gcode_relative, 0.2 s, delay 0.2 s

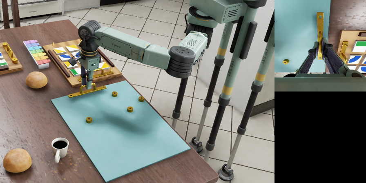R 718 -98 63, 0 0 -100, -5 -100 0, 9. Base. Camera 1369 1023 986, -51 -63 -59, -82 57 11

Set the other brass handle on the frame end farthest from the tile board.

G91 G1 X-10.6 Y-40.0 Z15.3 A0.0 B0.0 C0.0 S0.0
